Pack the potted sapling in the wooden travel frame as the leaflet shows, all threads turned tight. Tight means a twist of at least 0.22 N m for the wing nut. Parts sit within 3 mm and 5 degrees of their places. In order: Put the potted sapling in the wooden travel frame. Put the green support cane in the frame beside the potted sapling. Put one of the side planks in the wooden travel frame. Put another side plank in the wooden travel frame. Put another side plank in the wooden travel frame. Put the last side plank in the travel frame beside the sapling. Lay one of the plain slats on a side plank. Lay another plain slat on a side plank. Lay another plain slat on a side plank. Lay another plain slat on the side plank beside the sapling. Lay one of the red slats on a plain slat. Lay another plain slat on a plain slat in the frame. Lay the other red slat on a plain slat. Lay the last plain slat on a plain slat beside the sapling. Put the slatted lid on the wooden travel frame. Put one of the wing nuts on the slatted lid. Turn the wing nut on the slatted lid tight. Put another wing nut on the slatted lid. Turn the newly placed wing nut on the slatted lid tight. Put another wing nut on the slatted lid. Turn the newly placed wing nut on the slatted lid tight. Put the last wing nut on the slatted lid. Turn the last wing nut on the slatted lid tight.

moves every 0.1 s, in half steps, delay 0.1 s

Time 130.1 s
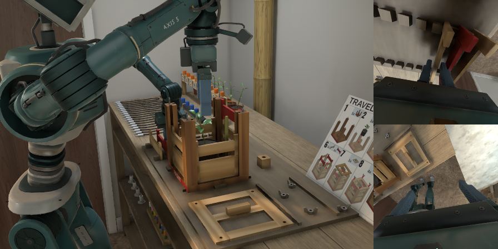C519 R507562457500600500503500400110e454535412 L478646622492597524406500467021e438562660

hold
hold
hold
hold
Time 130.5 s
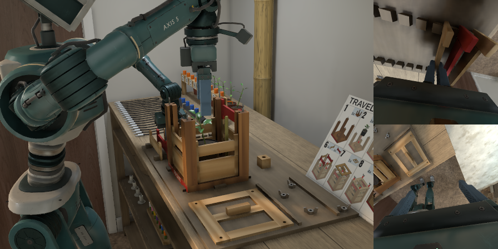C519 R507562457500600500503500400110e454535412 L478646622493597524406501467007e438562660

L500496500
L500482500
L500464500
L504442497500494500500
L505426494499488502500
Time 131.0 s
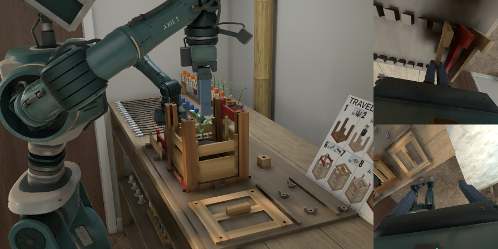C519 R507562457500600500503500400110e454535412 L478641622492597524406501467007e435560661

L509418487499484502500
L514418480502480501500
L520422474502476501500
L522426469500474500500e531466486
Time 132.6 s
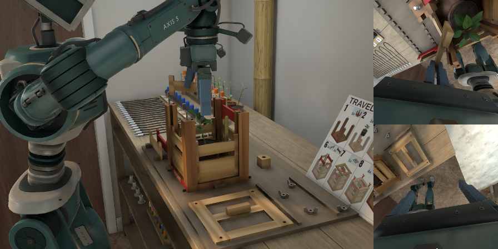C519 R507562457500600500503500400110e454535412 L499583591476597509464500407007e462535638

L527468431498466499500
L528470429499466497500
L529472427501466498500
L529476423500466500500e530478439
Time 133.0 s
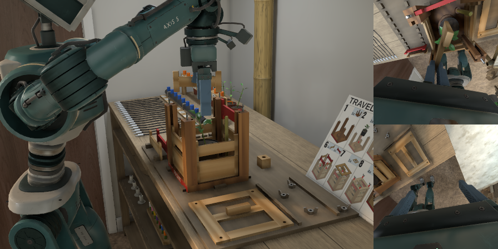C519 R507562457500600500503500400110e454535412 L505576575474597502489499401007e469531627

L530482421500468500500e527480437
L530488421498470499500e527488437
L529502423498472499500e528498440
L527516427498474499500e526504444
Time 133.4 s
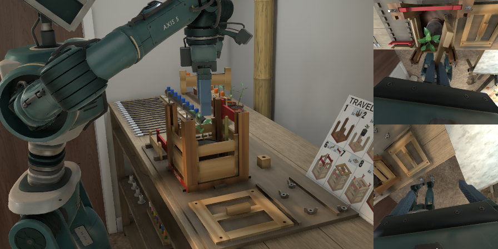C519 R507562457500600500503500400110e454535412 L511572558474596496513499401007e475528613

L523538440500476500500
L516554454500480500500
L511552474498486499500
L506540487498490499500
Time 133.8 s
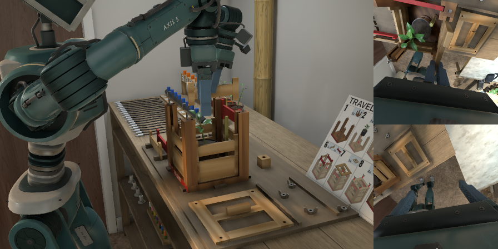C519 R507562457500600500503500400110e454535412 L516581546475596492529499404007e479532606

L502522496
hold
hold
hold
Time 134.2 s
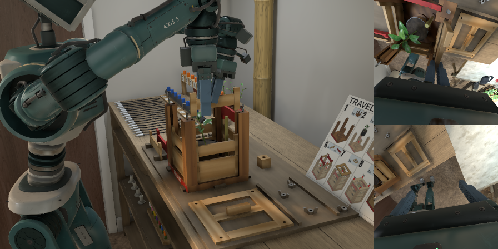C519 R507562457500600500503500400110e454535412 L516585545475596490532499405007e480534606

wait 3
L502508501
L501518503500498500500
L501524503
L500520500
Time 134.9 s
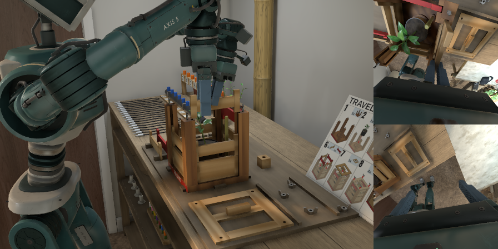C519 R507562457500600500503500400110e454535412 L516588545475596490533499405007e480535607

L500512500
hold
hold
hold
L500516500500500500508e501500498
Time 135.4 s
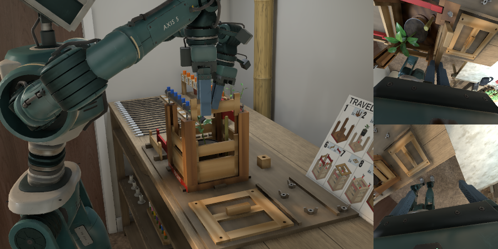C519 R507562457500600500503500400110e454535412 L516590545475596490533499405007e480536607

L500532500
L500548500
L500554500
L500548500
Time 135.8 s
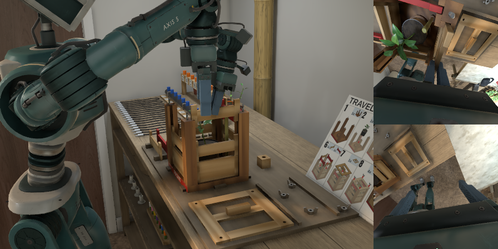C519 R507562457500600500503500400110e454535412 L516598545475596490533499405007e482539607

L500536500
L500528500
L499522502
L499512502
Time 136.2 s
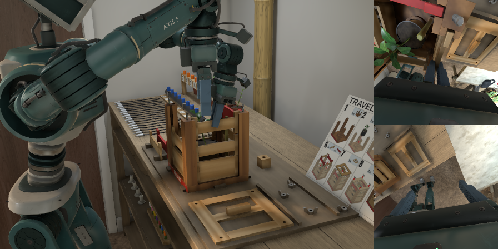C519 R507562457500600500503500400110e454535412 L516605545475596490533499406007e482543608

hold
hold
L500502500502500501515
L500498500
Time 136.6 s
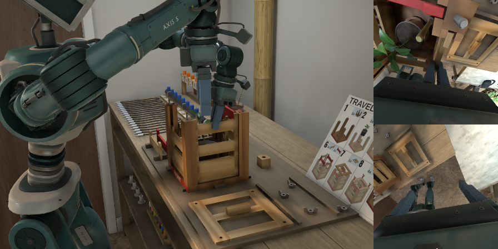C519 R507562457500600500503500400110e454535412 L516606545475596490533499406012e483543607

L500496500
L500492500
L500480500e496484500
L500466500e494478499
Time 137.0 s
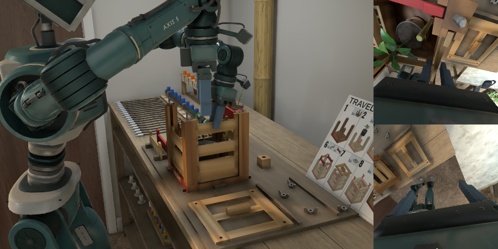C519 R507562457500600500503500400110e454535412 L516604545475596491533499406022e482541607

L499458502500502500500e493480501
L496458507e490480506
L492468525500506500500
L486482542500512500500
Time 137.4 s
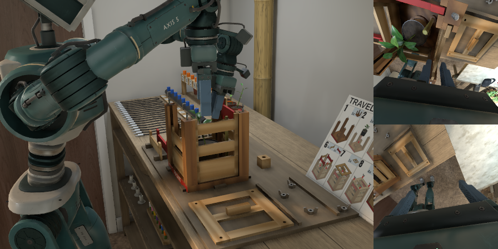C519 R507562457500600500503500400110e454535412 L515595548475596491530499405022e480537609

L478488558500518500500
L473490569500524500500
L471492573500530500500
L470496574500532500500e469496554
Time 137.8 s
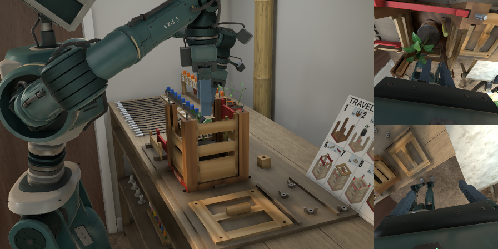C519 R507562457500600500503500400110e454535412 L510593562474597495513499401022e475537621

L469500576502534501500
L467502575502536501500
L465508574500538500500
L466514573500540500500
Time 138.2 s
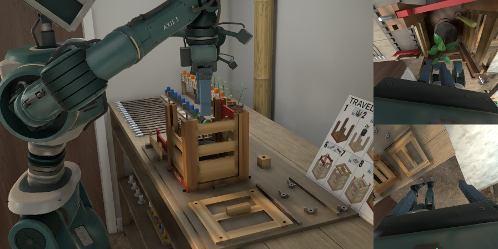C519 R507562457500600500503500400110e454535412 L503594578475597502486499401022e468538633

L463522571502542501500
L463528566502542501500e460510545
L462532564501542503500
L462536559500542500500
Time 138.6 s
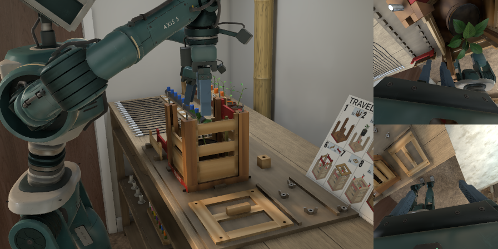C519 R507562457500600500503500400110e454535412 L495600593477597511456500410022e459541644

L460542554500542500500
L460546549500540500500
L462550546500540500500
L461552543502540501500
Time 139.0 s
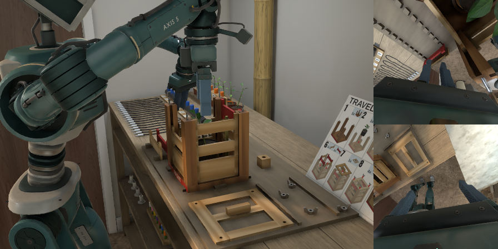C519 R507562457500600500503500400110e454535412 L487610605482597517431500428022e450547652

L460554540502538501500
L461556539500536500500
L462558537500534500500
L461558534500530500500
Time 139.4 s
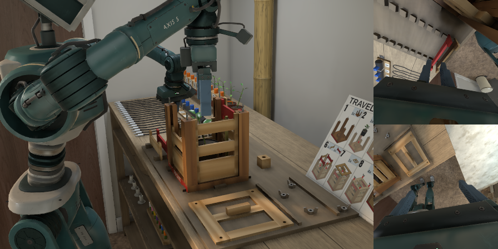C519 R507562457500600500503500400110e454535412 L479622613488597522414500450022e440554658

L463560529500526500500
L467560526500524500500
L476550517500518500500
L486536511500510500500
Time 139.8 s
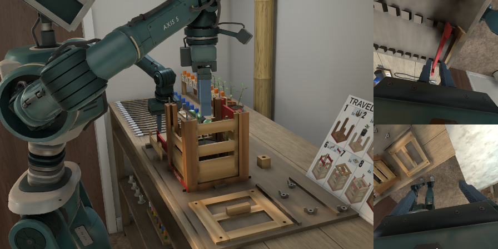C519 R507562457500600500503500400110e454535412 L472635619492597524406501466022e432560662

L494520504500504500500
hold
L500500500
hold
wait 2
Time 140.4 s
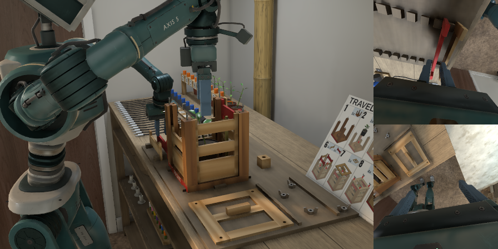C519 R507562457500600500503500400110e454535412 L471637620492597524406501467022e431561662

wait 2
L500510500
L500522500
L500530500502500501500
L500534500
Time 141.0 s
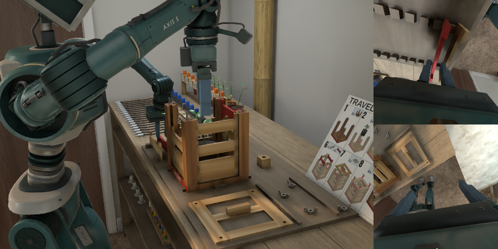C519 R507562457500600500503500400110e454535412 L471641620492597525406501467022e433561661

L500532500
L500524500500500500478
L500514500
hold
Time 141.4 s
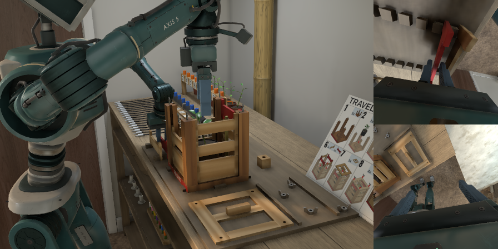C519 R507562457500600500503500400110e454535412 L471646620492596525406500467010e435563661

hold
hold
hold
L500496500
L500480500
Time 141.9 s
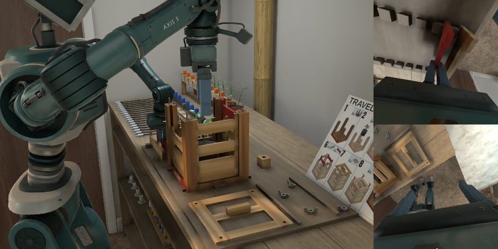C519 R507562457500600500503500400110e454535412 L471646620492596525406501467007e435563661

L502460501
L507434499
L514412494
L525398486
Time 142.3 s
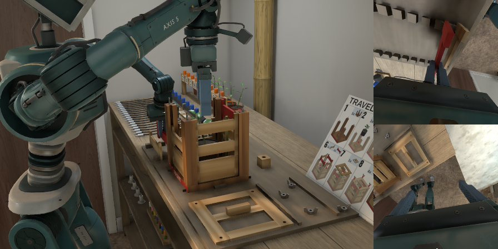C519 R507562457500600500503500400110e454535412 L473633619492597525406501467007e432560662

L535394479
L543392472e542458483
L546394465499500502500e553450475
L545398453e558448468
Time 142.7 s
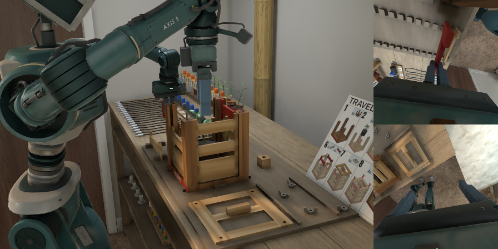C519 R507562457500600500503500400110e454535412 L481609613492597525405500467007e439552658

L542406443e562448461
L536414428
L528422416
L520434405e561432432
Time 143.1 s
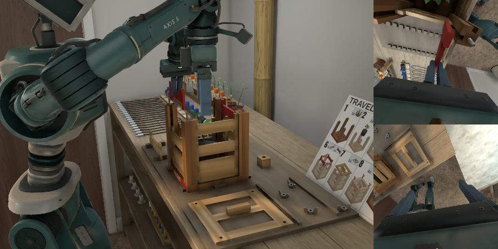C519 R507562457500600500503500400110e454535412 L488590598491597525405500468007e453540648

L513444397e553428424
L505452391e552442418
L499462390e547456418
L495472406
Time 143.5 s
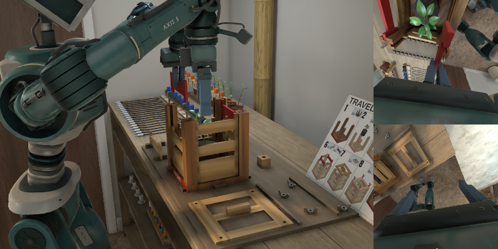C519 R507562457500600500503500400110e454535412 L489579575491597525405500468007e465527630

L494484426
L496508454
L497532474
L499542488
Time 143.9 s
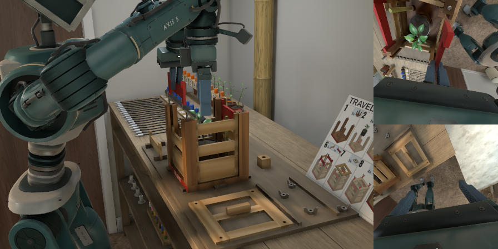C519 R507562457500600500503500400110e454535412 L488580563491597524405499468007e470525621

L499540497
L500524500
hold
L500500500
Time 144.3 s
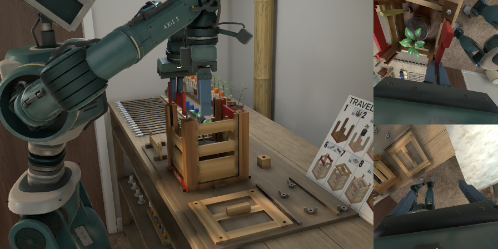C519 R507562457500600500503500400110e454535412 L488586562491597524405500468007e471528620

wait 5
L500508500
L501516498
L501520498e504502497
L500518500
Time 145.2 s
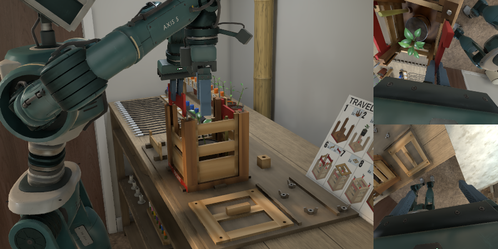C519 R507562457500600500503500400110e454535412 L488588562491597524405499468007e472529620

L500510500
L500504500
hold
hold
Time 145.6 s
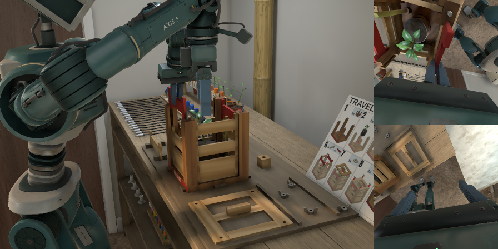C519 R507562457500600500503500400110e454535412 L488590562491597524405499468007e472529620

L500514500500500500508
L500532500
L500548500
L500556500
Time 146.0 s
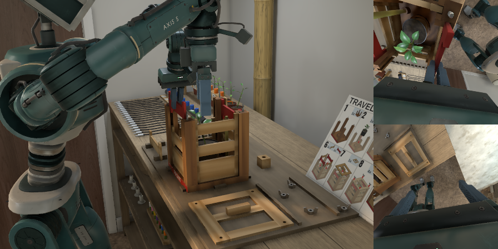C519 R507562457500600500503500400110e454535412 L488596562491597524405499468007e474532620

L499548502
L500536500
L500526500e504508497
L500520500e503502495
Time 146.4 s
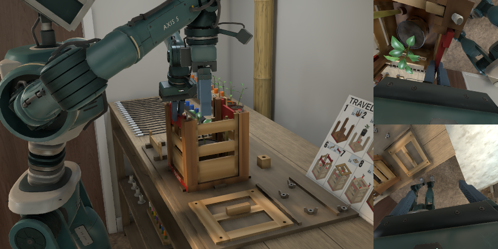C519 R507562457500600500502500400110e454535412 L488605562491597524405499467007e476536620

L500512500
hold
hold
L500504500499500502500
hold
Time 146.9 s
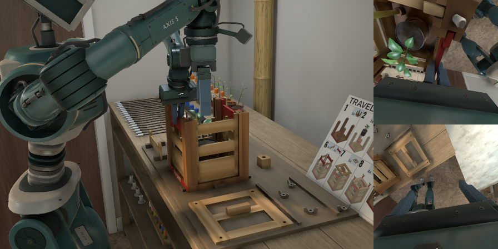C519 R507562457500600500503500400110e454535412 L488606562491597524405500468007e476536619

L500504500500500500515
L500500500
L500494500
hold
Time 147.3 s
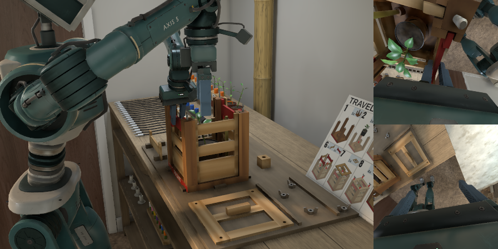C519 R507562457500600500503500400110e454535412 L488606562491597525405499468022e476536619

L500494500
L500480500
L500464500
L499458502
